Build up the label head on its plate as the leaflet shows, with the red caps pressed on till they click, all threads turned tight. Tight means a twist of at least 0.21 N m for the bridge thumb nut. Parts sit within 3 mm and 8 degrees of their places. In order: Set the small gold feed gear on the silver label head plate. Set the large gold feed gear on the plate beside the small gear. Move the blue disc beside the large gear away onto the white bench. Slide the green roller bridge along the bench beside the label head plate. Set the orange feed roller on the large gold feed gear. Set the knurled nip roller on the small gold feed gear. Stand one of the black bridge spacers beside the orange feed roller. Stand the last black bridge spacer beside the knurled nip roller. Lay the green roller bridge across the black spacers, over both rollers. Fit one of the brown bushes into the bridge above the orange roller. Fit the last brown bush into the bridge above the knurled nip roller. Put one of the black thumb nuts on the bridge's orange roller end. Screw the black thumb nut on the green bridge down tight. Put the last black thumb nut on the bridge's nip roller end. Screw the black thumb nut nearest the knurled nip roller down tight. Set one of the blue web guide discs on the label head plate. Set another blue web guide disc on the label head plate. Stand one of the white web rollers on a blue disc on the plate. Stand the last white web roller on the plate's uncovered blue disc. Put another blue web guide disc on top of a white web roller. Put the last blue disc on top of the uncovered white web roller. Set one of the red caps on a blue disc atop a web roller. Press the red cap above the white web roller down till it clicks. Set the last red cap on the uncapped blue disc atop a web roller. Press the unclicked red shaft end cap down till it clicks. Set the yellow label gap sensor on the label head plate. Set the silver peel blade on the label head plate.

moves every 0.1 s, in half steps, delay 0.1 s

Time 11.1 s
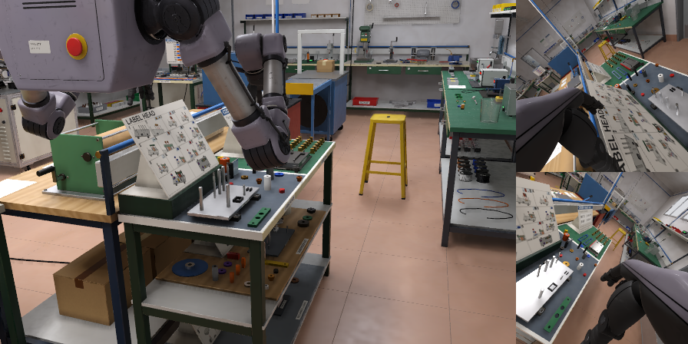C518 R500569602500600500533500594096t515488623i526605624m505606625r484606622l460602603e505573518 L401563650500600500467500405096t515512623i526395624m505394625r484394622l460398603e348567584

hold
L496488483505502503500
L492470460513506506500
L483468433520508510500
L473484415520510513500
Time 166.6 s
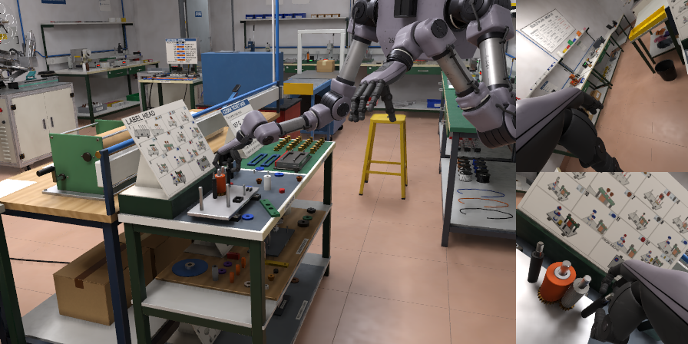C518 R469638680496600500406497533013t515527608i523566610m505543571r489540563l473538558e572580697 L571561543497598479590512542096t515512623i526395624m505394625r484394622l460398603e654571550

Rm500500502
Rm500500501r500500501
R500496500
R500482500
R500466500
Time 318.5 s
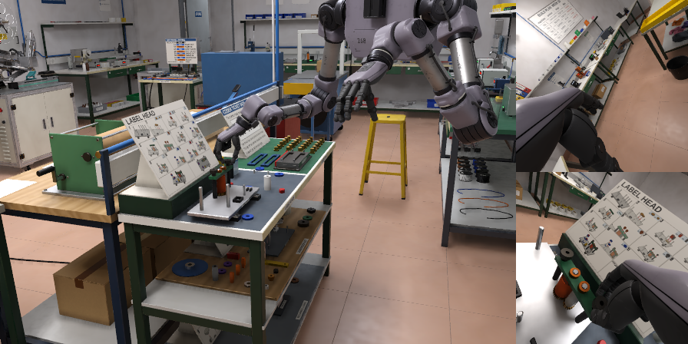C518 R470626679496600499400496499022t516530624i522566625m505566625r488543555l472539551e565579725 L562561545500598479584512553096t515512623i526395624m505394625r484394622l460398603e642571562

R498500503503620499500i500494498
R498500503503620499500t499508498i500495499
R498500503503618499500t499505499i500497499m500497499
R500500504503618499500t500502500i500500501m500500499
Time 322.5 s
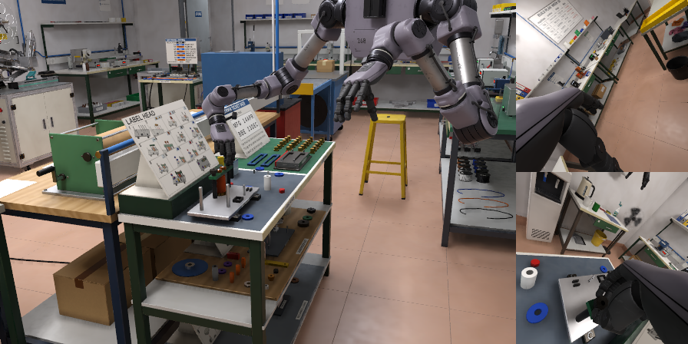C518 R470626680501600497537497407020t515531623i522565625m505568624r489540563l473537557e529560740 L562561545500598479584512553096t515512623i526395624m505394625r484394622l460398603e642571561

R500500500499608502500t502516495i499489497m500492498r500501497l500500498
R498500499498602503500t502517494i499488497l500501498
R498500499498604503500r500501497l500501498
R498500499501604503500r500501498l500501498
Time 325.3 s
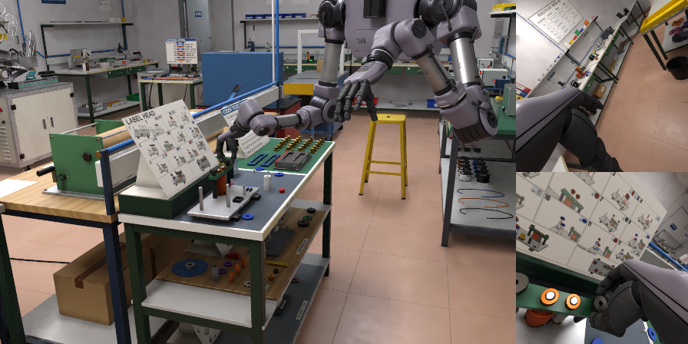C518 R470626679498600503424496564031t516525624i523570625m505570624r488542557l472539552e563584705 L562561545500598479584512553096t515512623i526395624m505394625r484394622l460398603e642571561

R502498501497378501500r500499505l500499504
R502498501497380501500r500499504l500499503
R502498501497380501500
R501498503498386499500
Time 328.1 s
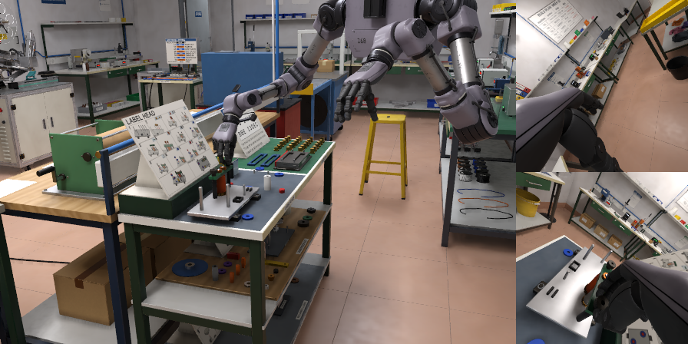C518 R471626679500600497454498411020t513532623i522565625m505568625r488541558l473538553e544560750 L562561545500598479584512553096t515512623i526395624m505394625r484394622l460398603e642571561

R496500500501608503500t507520493i499491497m500489496r500501499l500501499
R496500500502616501500r500501499l500501499
R494500501503618502500
R496500500503616502500
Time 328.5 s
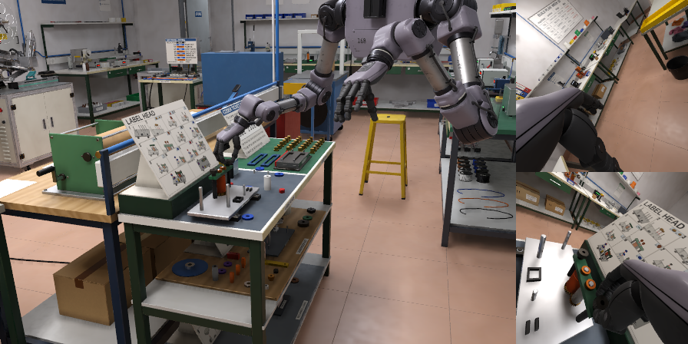C518 R471626679498600498409497458020t512531623i522566625m505568625r488542556l472539551e561574735 L562561545500598479584512553096t515512623i526395624m505394625r484394622l460398603e642571562

R497500501502618501500t507522492i499488497m500492497
R497498498502620501500
R494498494502618501500t509522492i499486496m500497499
R491498492502614501500t509520493m500500501
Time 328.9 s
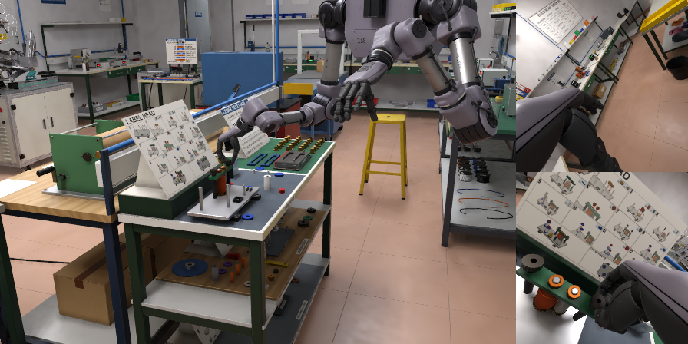C518 R470626680497600501408497539018t511532623i522567625m505561623r488543555l472540551e564583709 L562561545500598479584512553096t515512623i526395624m505394625r484394622l460398603e642571562

R491496492502602501500t511518494m500502501
R488496493502584501500t507515495i499490497m500499499
R485496493500572500500t508512496i499492497m500499499
R483494494499566502500t508512497i499491498m500497500
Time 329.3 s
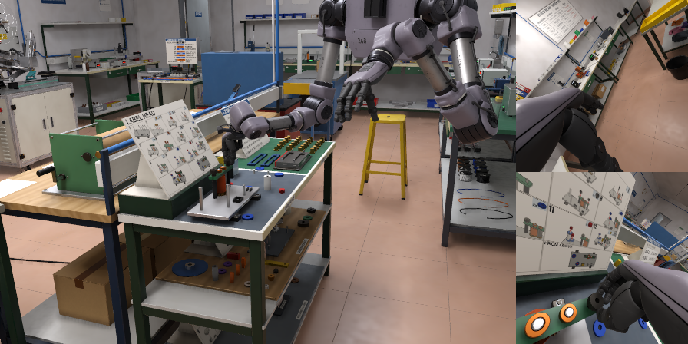C518 R472627680499600504467496594011t508537622i522565625m505561623r488543555l472540551e553583692 L562561545500598479584512553096t515512623i526395624m505394625r484394622l460398603e642571562

R483494497500544500500t509510498
R485494498t510509498m500499500
Rt510507499i499492498m500500501
R485494498499500502500t510504500i499494499m500502501
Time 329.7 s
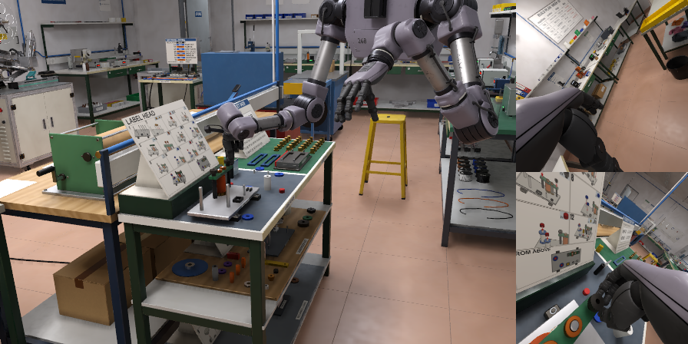C518 R471627680501600505498495600008t505538621i522564625m505558623r488543555l472540551e545580687 L562561545500598479584512553096t515512623i526395624m505394625r484394622l460398603e642571562

Rt510501501i500495499m500503501
Rt510501501i500496499m500503501r500500501l500500501
Rt509498501i500498499m500504501r500499503l500499502
Rt508492502i500504500m500508502r500499505l501498505
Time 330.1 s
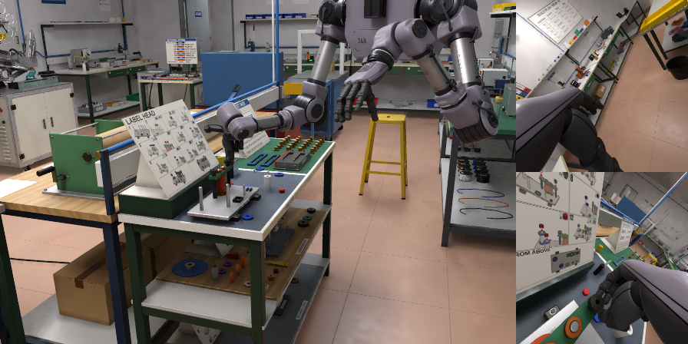C518 R471626680501600505499495600012t506536622i522564625m505561624r488543555l472540551e545580687 L562561545500598479584512553096t515512623i526395624m505394625r484394622l460398603e642571561

Rt507488501i501507500m500510501r500498509l501498507
R490498501t505491501i501506500m500508501r500498508l500499507
Rt504492500r500499505
Rt502497500r500500502
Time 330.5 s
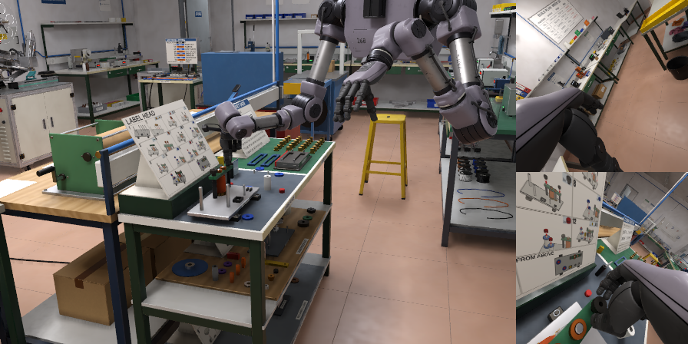C518 R469626679500600504499496600032t513524624i523571625m505571625r489540564l473538558e544580686 L561561545499598479584512553096t515512623i526395624m505394625r484394622l460398603e642571561

hold
hold
hold
R500496500500494500500
R500490500500486500500
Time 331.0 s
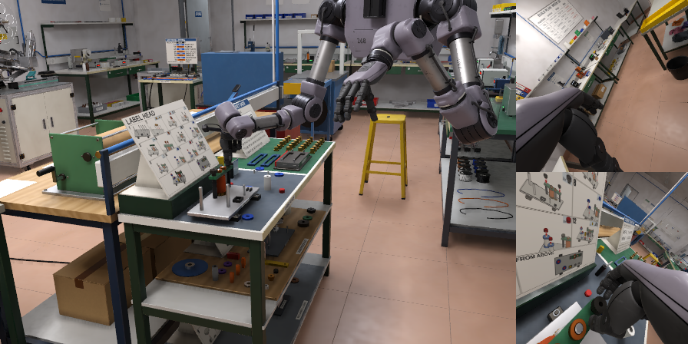C518 R469626679500600504499496600037t515521624i523572626m505572626r489540566l473538560e544580687 L562561545500598479584512553096t515512623i526395624m505394625r484394622l460398603e642571561

R500486500500480500500
R500484500500476500500
R502482501500474500500
R502482501500474500500
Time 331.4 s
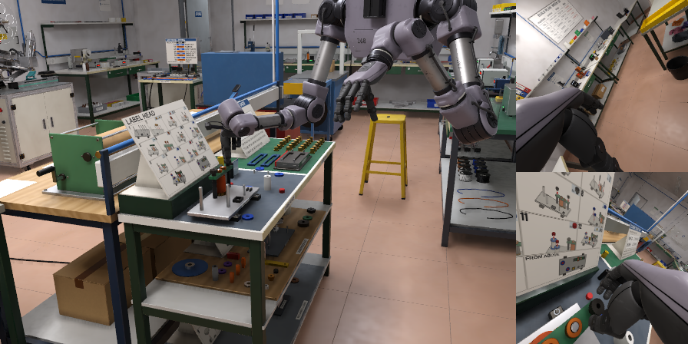C518 R469623679499600504486496599037t515521624i523572626m505572626r489540566l473538560e546581688 L562561545500598479584512553096t515512623i526395624m505394625r484394622l460398603e642571561

R500484500500478500500
R500488500500484500500
R500494500500492500500
hold
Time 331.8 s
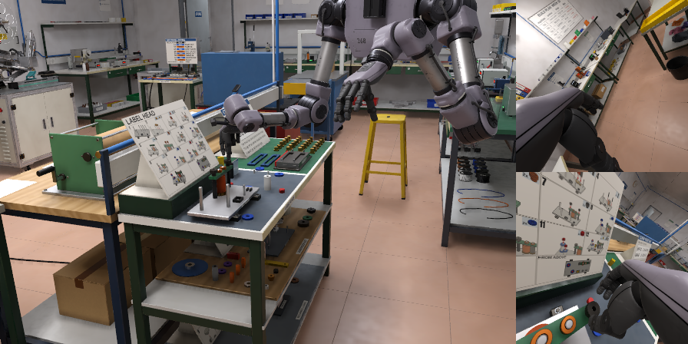C518 R469620679499600504470496595037t515521624i523572626m505572626r489540566l473538560e550582691 L562561545500598479584512553096t515512623i526395624m505394625r484394622l460398603e642571561

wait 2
Rt500497501i501505501m500496498
Rt499487502i501515502m500483486
Rt500476501i503525501m500473468
Rt500473498i502525498m500478458
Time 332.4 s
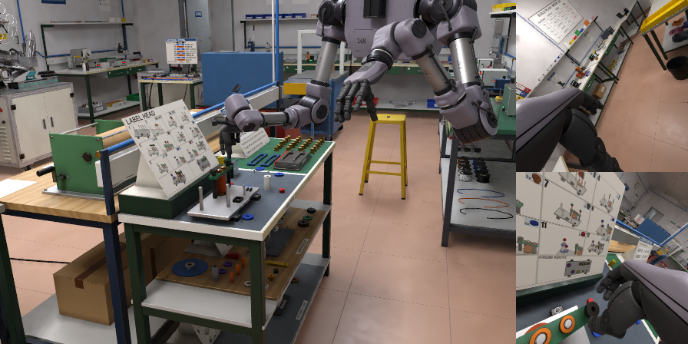C518 R469620679499600504469496595041t515517625i523578627m505566622r489540566l473538560e550582691 L562561545500598479584512553096t515512623i526395624m505394625r484394622l460398603e642571561

Rt501479497i502517497m500489465
Rm500498480
hold
hold
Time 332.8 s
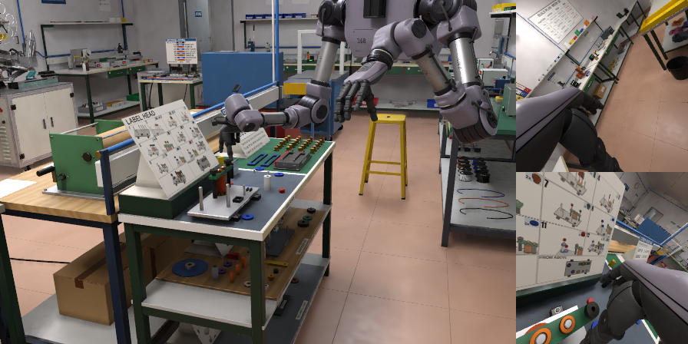C518 R469620679499600504469496595070t515489623i526603625m505543577r489540566l473538560e550582691 L562561545500598479584512553096t515512623i526395624m505394625r484394622l460398603e642571561

R515506514499498502500t500501501i500498501
R531512533499496502500t500505501i500494501
R551522555497494501500t500508502i499491501
R559528567497492501500t500511501i499490500
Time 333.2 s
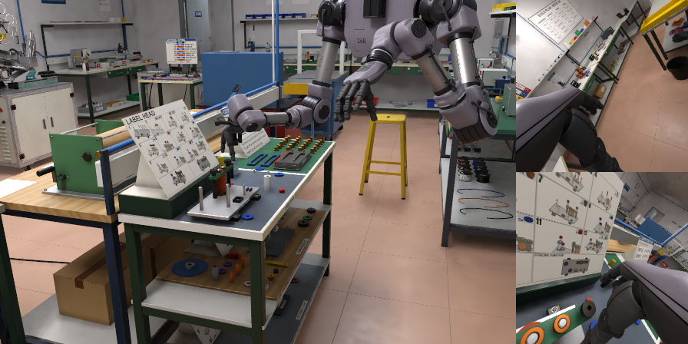C518 R472621682498600504468496595069t515489623i526601626m505544575r489540566l473538560e554583695 L561561545499598479584512553096t515512623i526395624m505394625r484394622l460398603e642571561

R568530576499492502500t499511500i499490498
R572532578499492502500i499490493
R572534578496490502500t500505499i500490489
R571536579496490502500t500502496i500495492
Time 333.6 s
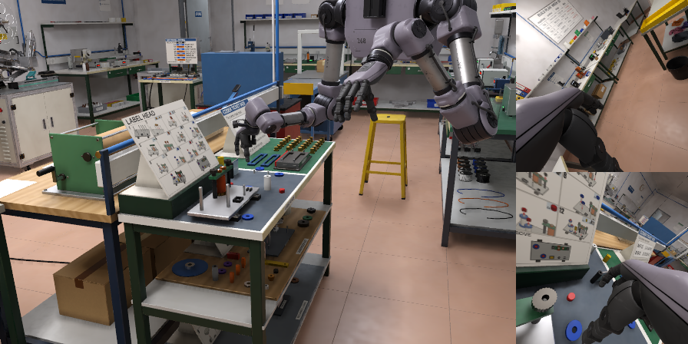C518 R486627697497600502463497593048t515503626i524587624m505544575r489540566l473538560e568582713 L562561545500598479584512553096t515512623i526395624m505394625r484394622l460398603e642571561

R569536578497492501500t501505492i500496493
R570536577497492501500t501508488i500497495
R570540577496492502500t500504493
R568542576498492503500t500504493
